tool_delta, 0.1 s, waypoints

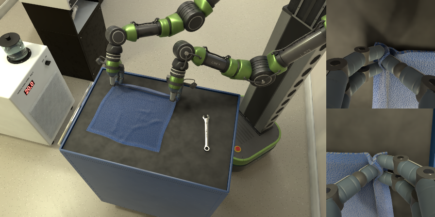R -214 936 763, 1 100 4, 30 -5 95, 0, tips 0 -11 144, 12 4 145, -12 2 145. L 54 935 677, 2 100 5, -38 6 -92, 0, tips 0 10 145, 12 -4 146, -12 -3 146. Camera 1914, 0 84 55, 100 0 0

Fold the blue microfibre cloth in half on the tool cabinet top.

R501549478500500500500t500528484i500479488m500478486 L496452478500500500500t500470481i500524486m500525485
